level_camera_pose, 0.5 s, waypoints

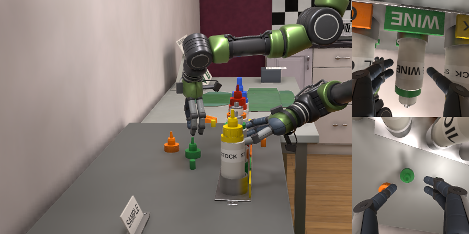R 38 389 1482, 1 100 -2, 23 -3 -97, 56, tips 0 -37 146, 12 36 147, -12 36 147. L 149 379 1309, -92 38 13, -14 0 -99, 69, tips 0 43 146, 12 -43 146, -12 -43 146. Base. Camera 483, -1 23 97, 100 3 0
R509597621501600498523497403056t500500500i500500500m500500500 L537595577408538513486500401069t500500500i500500500m500500500 B500500500

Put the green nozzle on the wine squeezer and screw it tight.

R509609623500600498521498402056 L537595577408538513486500401070
